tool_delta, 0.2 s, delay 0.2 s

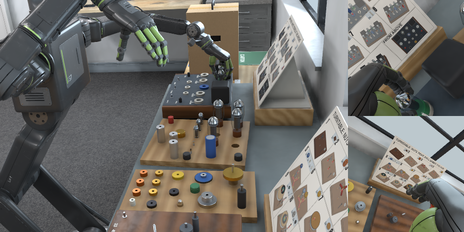R -97 282 939, 0 100 0, 92 0 -40, 96, tips 15 -12 123, 21 106 124, 4 106 125, -13 107 122, -28 104 102. L 158 603 1658, 4 100 -3, -92 5 39, 21, tips 14 -28 124, 24 -64 125, 5 -64 125, -10 -43 56, -22 -42 51. Base. Camera 735, -3 42 91, 100 7 0

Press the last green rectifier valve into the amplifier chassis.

R502502500500500500500 L501501503498500500486t503474491i498513496m500513495r500500500l501501500 B500500500
